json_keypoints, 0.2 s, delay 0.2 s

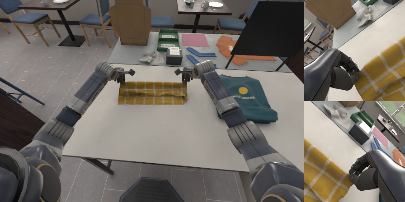R 701 -144 889, 10 1 -99, 99 14 10, 0, tips 16 45 122, 22 56 125, 5 55 124, -12 51 122, -28 53 109. L 657 234 890, 10 1 -100, -99 -9 -10, 0, tips 16 -43 122, 21 -56 125, 4 -55 124, -12 -51 122, -28 -53 109. Base. Head 5 52. Camera 110 7 1430, 61 5 -79, 9 -100 0
{"right": {"points": [688.4, -145.3, 1008.0, 690.8, -145.6, 887.6, 710.5, -142.9, 889.7], "thumb": [15.5, 45.2, 121.5], "index": [21.6, 55.9, 124.9], "middle": [4.5, 54.9, 124.4], "ring": [-12.4, 51.5, 121.7], "little": [-27.9, 53.4, 109.2]}, "left": {"points": [645.0, 232.9, 1009.7, 646.8, 233.4, 889.3, 666.7, 235.2, 891.3], "thumb": [15.6, -42.7, 122.1], "index": [21.1, -55.6, 124.8], "middle": [3.9, -54.5, 123.8], "ring": [-12.4, -51.4, 121.6], "little": [-28.1, -53.3, 109.3]}, "base": [0.0, 0.0, 0.000], "head": [0.087, 0.907]}

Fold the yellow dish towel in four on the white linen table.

{"right": {"points": [658.6, -149.5, 1038.5, 665.0, -148.5, 918.3, 684.6, -145.5, 921.0], "thumb": [17.4, 57.3, 116.3], "index": [20.5, 45.5, 120.9], "middle": [4.7, 51.0, 122.5], "ring": [-12.4, 51.4, 121.7], "little": [-27.8, 53.4, 109.2]}, "left": {"points": [615.3, 229.4, 1040.0, 621.2, 230.1, 919.7, 641.0, 231.4, 922.4], "thumb": [17.6, -56.7, 116.0], "index": [20.6, -46.1, 121.4], "middle": [4.1, -51.8, 122.4], "ring": [-12.4, -52.0, 121.7], "little": [-27.9, -53.9, 109.3]}}
